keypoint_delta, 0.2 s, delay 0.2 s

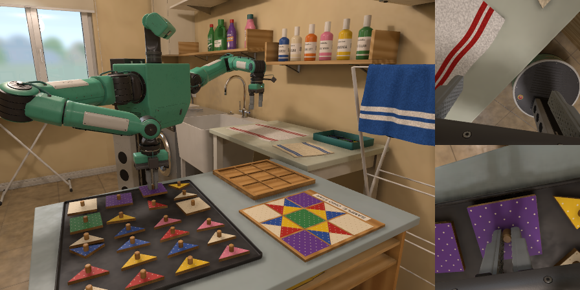R -231 404 950, -1 100 1, 91 1 42, 11. L 212 218 1611, 0 100 0, -50 0 -87, 110. Base. Camera 439, 0 26 96, 100 1 0

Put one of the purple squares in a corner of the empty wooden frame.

R530456517511500505491500496 L500500500499500501499500501 B500500500
